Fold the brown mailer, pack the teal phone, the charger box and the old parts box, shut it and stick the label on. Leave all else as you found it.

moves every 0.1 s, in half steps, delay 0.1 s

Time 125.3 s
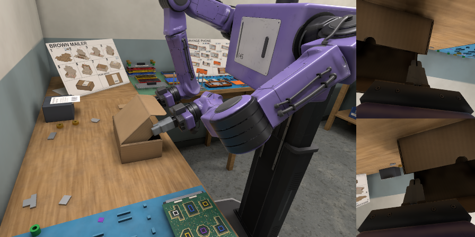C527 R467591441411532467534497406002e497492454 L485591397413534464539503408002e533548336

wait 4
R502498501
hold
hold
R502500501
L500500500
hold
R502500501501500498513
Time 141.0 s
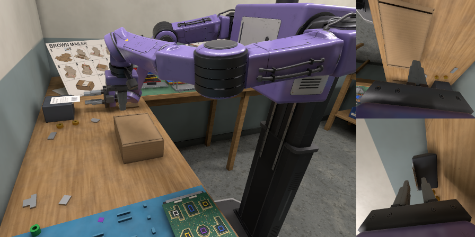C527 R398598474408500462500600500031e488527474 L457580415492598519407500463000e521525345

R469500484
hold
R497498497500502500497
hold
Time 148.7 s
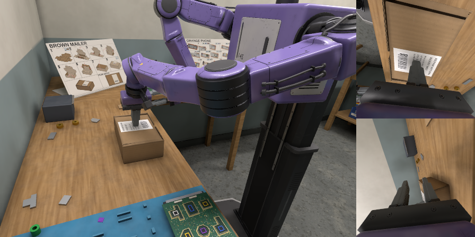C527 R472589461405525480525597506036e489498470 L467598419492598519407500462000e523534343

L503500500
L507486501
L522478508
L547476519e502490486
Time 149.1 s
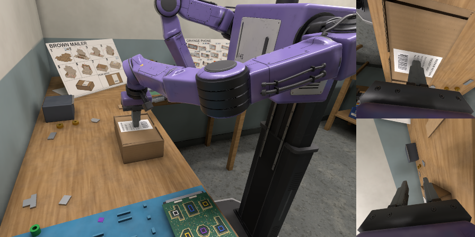C527 R470588466405525482525597505039e489497472 L468598419492598519407500462000e523534343

L556490524e504496485
L547510519e505506491
L525522511e504512498
L510526503e503514503
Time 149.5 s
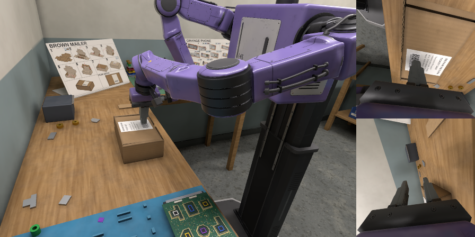C527 R470588466405525482525597505039e489497472 L475596422492598519407500462000e524532341

L502520501e503512503
hold
R500500500 L505486491
L511450475
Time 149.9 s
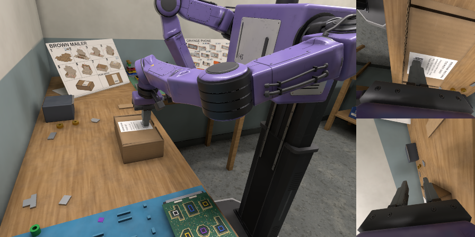C527 R470588466405525482525597505039e489497472 L476599422492598519407500462000e524534341

L523422441500498500510e518456432
L541412401500500500508e540456400
L555422369500500500512e564462377
L561432356e582462371
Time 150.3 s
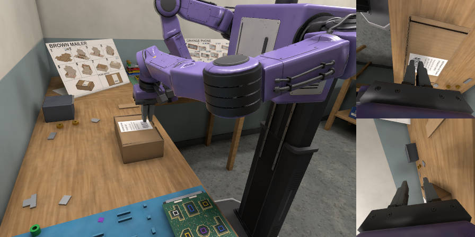C527 R470588466405525482525597505039e489497472 L479590415492598519408500462008e527529332

L556446364498500499512e586466385
L547458388500500497500e577472411
L534470422500500497506e559480440
L520482454e535490467
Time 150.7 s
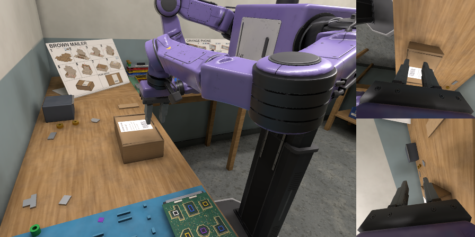C527 R470588466405525482525597505039e489497472 L488580393491598519408499462034e540524313

hold
hold
hold
hold
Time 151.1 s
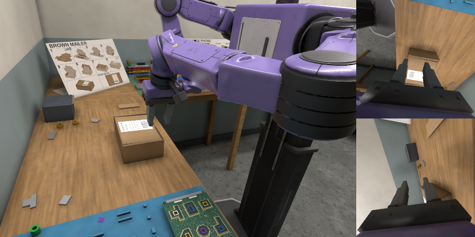C527 R470588466405525482525597505039e489497472 L490578388492598519408500462040e544522309

hold
hold
hold
hold
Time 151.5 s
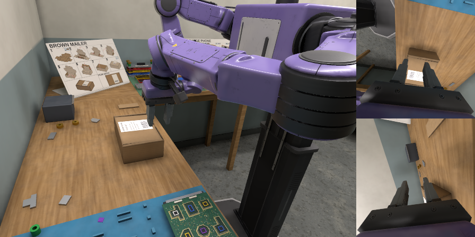C527 R470588466405525482525597505039e489497472 L490578388492598519408500462040e544522309

hold
hold
hold
hold
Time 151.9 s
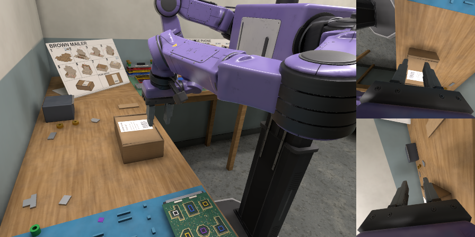C527 R470588466405525482525597505039e489497472 L490578388492598519408500462040e544522309

done
